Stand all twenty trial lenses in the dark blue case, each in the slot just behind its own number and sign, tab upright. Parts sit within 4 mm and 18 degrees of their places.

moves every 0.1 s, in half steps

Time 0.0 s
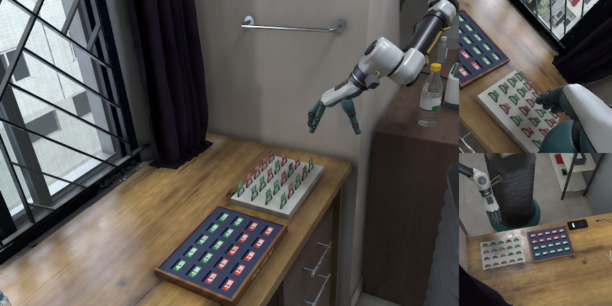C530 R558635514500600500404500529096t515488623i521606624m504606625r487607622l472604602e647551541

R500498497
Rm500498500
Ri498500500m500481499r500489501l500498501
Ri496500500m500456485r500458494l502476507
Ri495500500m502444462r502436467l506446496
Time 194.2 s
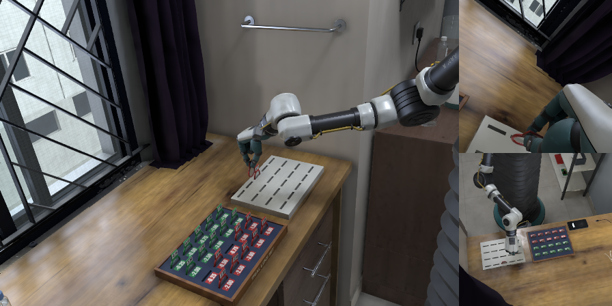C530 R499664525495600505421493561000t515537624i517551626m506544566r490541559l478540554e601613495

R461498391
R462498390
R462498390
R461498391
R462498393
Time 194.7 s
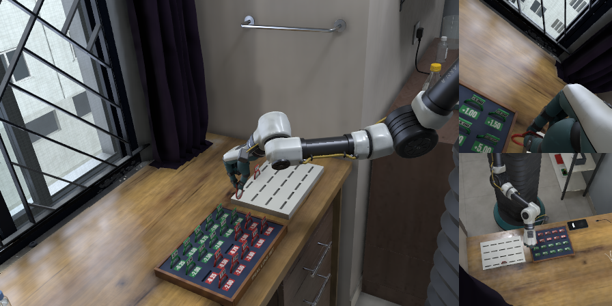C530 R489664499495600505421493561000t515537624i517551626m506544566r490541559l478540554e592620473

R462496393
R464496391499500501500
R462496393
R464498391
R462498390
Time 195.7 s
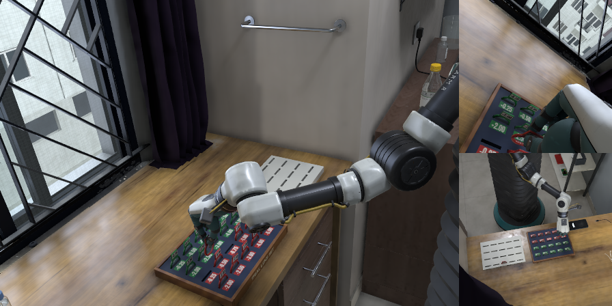C530 R470666447494600504421493561000t515537624i517551625m506544566r490541559l478540554e573613435

R488548461
R496542481
R502526496
hold
hold
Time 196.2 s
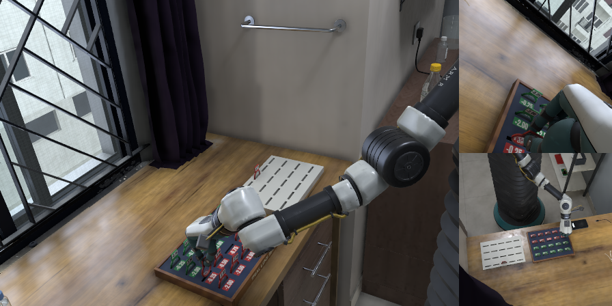C530 R469675442494600504421493561000t515537624i517551625m506544566r490541559l478540554e569609433

hold
hold
hold
R503496500
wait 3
R501498501
R500500503
R498502504
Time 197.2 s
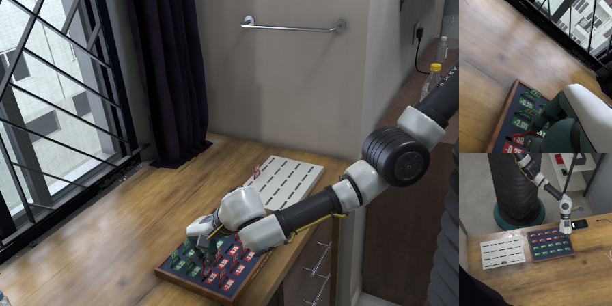C530 R469675443494600504421493561000t515537624i517551625m506544566r490541559l478540554e569609433

R499504501
R499504501
R499506499
R500510500
R503516497
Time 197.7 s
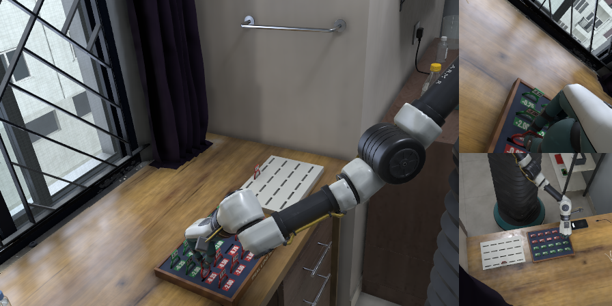C530 R468678443494600504421493561000t515537624i517551625m506544566r490541559l478540554e567607434

R504518499
R503514497
hold
R503500497
hold
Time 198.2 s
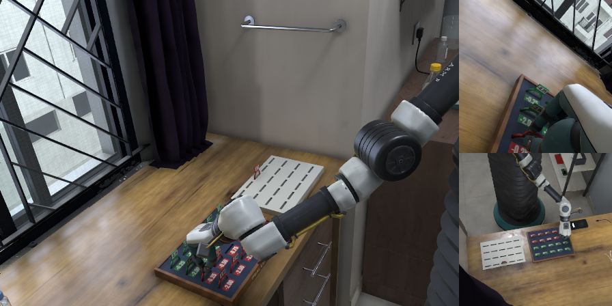C530 R468681443494600504421493561000t515537624i517551625m506544566r490541559l478540554e565606434

hold
Rt500503499i500497499
Rt499500500i500499500
Rt500498500i500502500
Rt500496500i499504500
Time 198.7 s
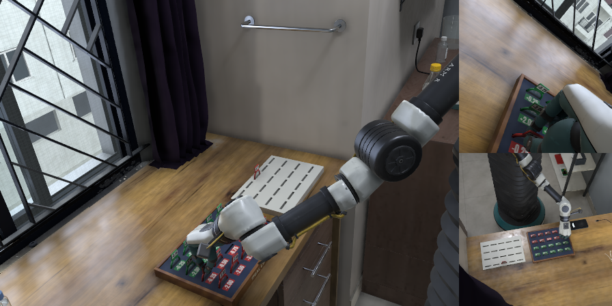C530 R468681443494600504421493561000t515536624i517551626m506544566r490541559l478540554e565606434

Rt500489500i498515500m500500502r500500502l500500501
Rt501488500i498520500m500500505r500499504l501499503
Rt500493500m500500506r500499504l501498503
Rt500501500i499505499m500500502r500500504l501498503
Rt500503500i500498500m500500502r500500502l500500502
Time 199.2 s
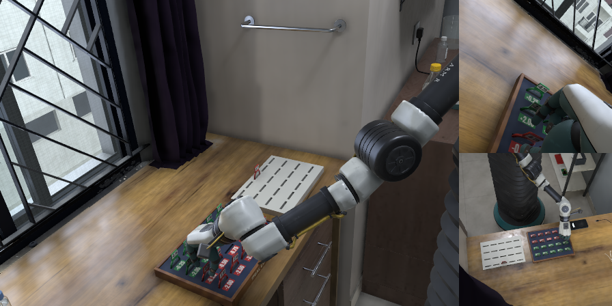C530 R468681443494600504421493561016t515525624i515569625m506544572r490540563l479538557e565606434

Rm500500502r500500502l500500502
R501482499t500501500r500500502
R503456500m500500502l500500501
R507440513
R516442537
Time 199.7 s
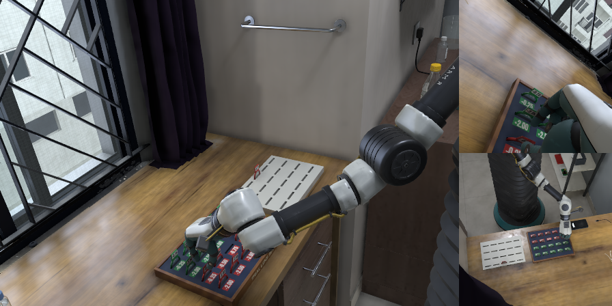C530 R468675444494600504421493561012t515528624i515566626m506543574r490540566l479539559e569609434

R526460566
R534476589
R536486603
R538492607
R539496606
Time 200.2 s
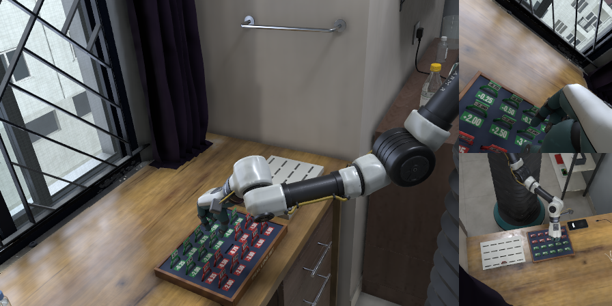C530 R476670465494600504421493561012t515528624i515566626m506543574r490540566l479539559e578618446

R541498605
R541496605
R539496606
R539498606
R539498606
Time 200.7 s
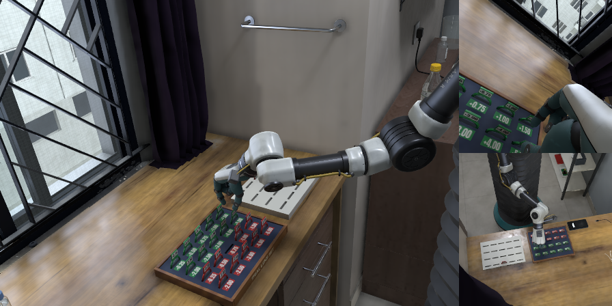C530 R485670491494600504421493561012t515528624i515566626m506543574r490540566l479539559e587621465

R539498606
R539496606
R539496606
R539496603
R539496603
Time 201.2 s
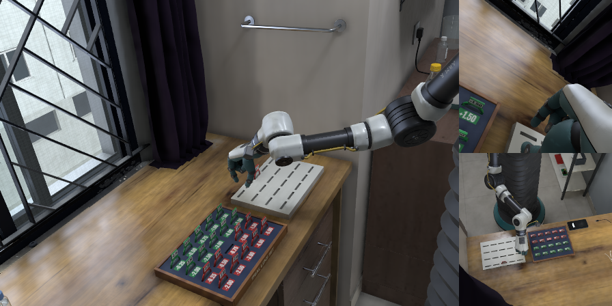C530 R494670517494600504421493561012t515528624i515566626m506543574r490540566l479539559e596617485

R539498606
R539498606
R539504606
R534510592
R526522566
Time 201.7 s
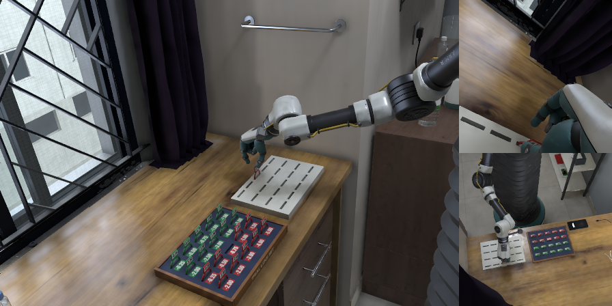C530 R503672543494600504421493561012t515528624i515566626m506543574r490540566l479539559e600609500

R514520536
R507512513
hold
hold
hold
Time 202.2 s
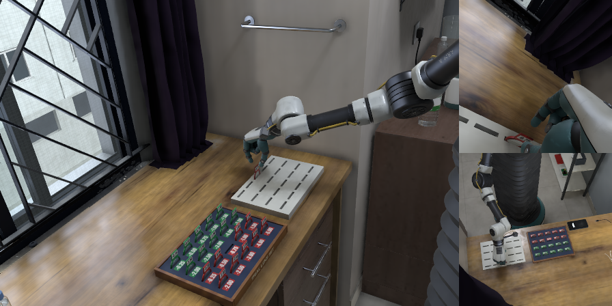C530 R505675548494600504421493561012t515528624i515566626m506543574r490540566l479539559e599608500

hold
hold
R500496497
hold
hold
R502496496
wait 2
R501520499t500505500i500495500
R499540499501502499500
R500536497t500505500i500494500
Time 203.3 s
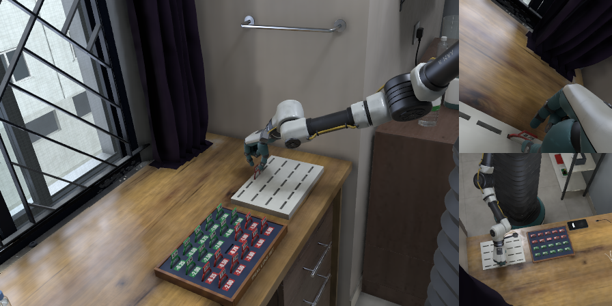C530 R505679548494600504421493561007t515531624i515563626m506543574r490540566l479539559e597609498

Rt500505500i501494500
R501498499t500504500i501494500
Rt500504500i501494500
Rt500505500i501494500
Rt500505500i501495500
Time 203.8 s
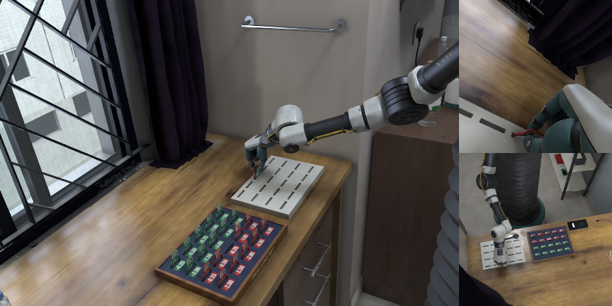C530 R505681548495600504422493562000t515537625i516555626m506543574r490540566l479539559e595610496

Rt500505500i500496499
Rt500503499i500495499
Rt501506497i501492497m500500497r500500497l500501498
R503494497l501500497
R503482497t501508498i501493498m500500497r500500497l501501497
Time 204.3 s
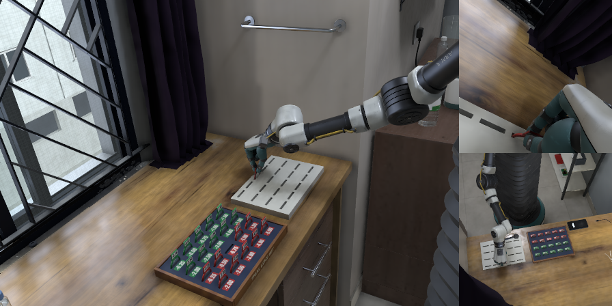C530 R504681548495600504422493562000t515536625i517550625m506543572r490540564l479539557e596610496

R501466499m500500497r500500497l501501498
R500446497
R500432492m500500497r500500497l500501498
R497430473
R489438453
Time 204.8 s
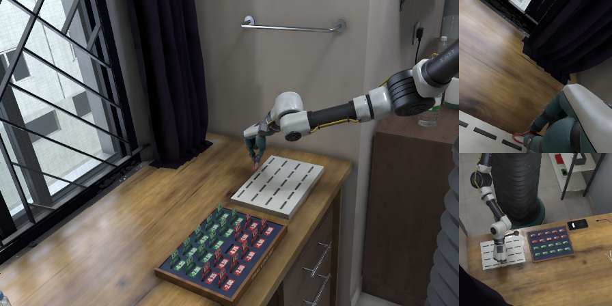C530 R504669546495600505422493562000t515538625i517551626m506543568r490540560l479541554e601607502

R481460427t501509497m500501498r499501499l500500499
R476476407
R474490393
R471494393
R472498394
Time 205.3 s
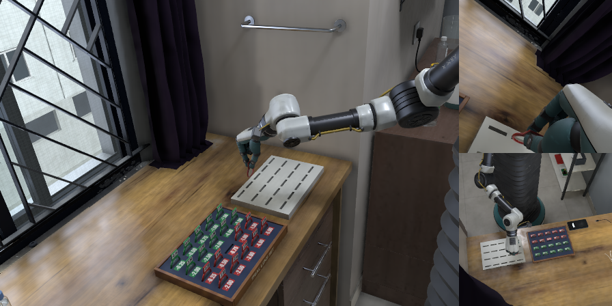C530 R499664525495600505422493562000t515538625i517552626m506544566r490541559l478541553e601613494

R472496394
R474498393
R472498394499498501500
R472498394
R474496396
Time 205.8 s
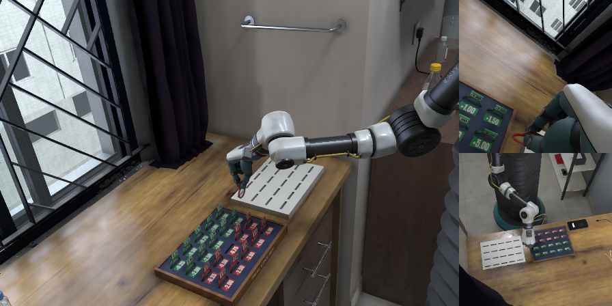C530 R492664499494600504421493561000t515538625i517552626m506544566r490541559l478541553e594621475

R474496396
R474498396
R474500396
R475508397
R479524413
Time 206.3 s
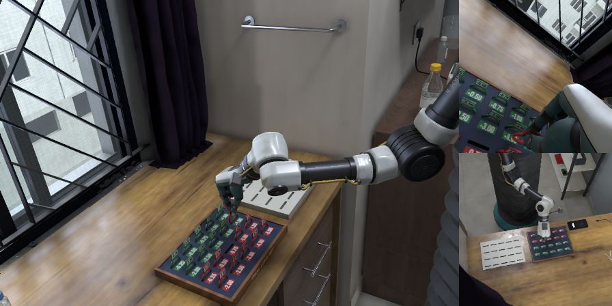C530 R485665474494600504421493561000t515538625i517552626m506544566r490541559l478541553e588622454

R484542433
R493548460
R498544480
R500524494
hold
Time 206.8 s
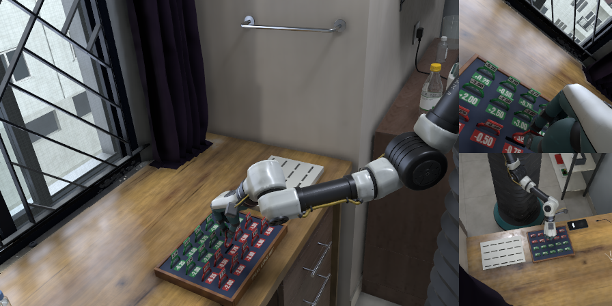C530 R482675465495600504421493561000t515538625i517552626m506544566r490541559l478541553e585621447

R501496499
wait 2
R503498497
R504502499
R503504500
R501504501
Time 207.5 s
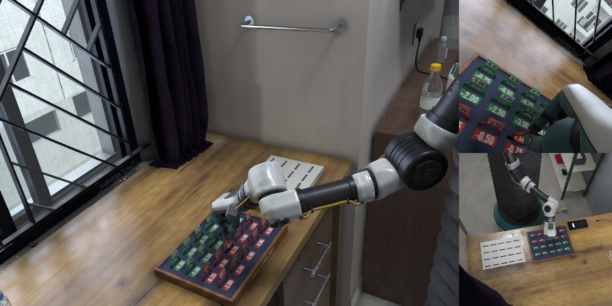C530 R482676465494600504421493561000t515538625i517552626m506544566r490541559l478541553e585621447

R499504501
R497508500
R499512499500500497500
R500516500499500496500
R501514499497500497500
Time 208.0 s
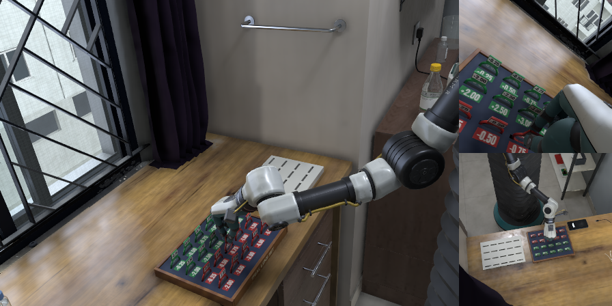C530 R482679465496600504421495561000t515538625i517552626m506544566r490541559l478541553e583620447

R501514499497500497500
R501506499
hold
hold
hold
Rt501505499i501497499
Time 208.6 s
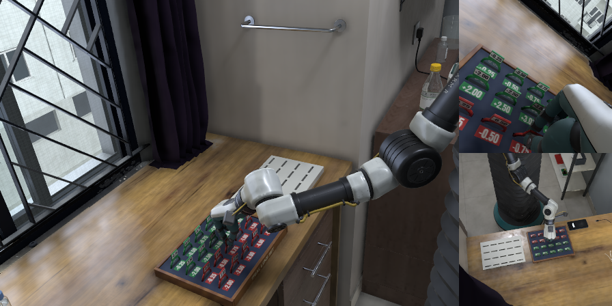C530 R482681465497600502421496561000t515538625i517552626m506544566r490541559l478541553e582620447

Rt500501500i500501500
Rt500498500i500502500
Rt500496499i499505500
Rt500491499i498514500m500500502r500500502l500500501
Rt500488499i497520500m500499505r500499504
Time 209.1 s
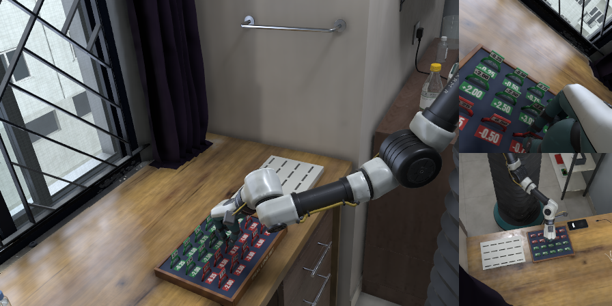C530 R482681465497600502421496561001t515533625i516555626m506544566r490541559l478541554e582620447

Rt500493500i498517500m500500506r500499504l500500502
Rt500498500i500505499m500499505r500500504
Rt500502500m500500502r500500502l500500502
Ri500496499m500500502r500500502
R503482497i500498500r500500502l500500502
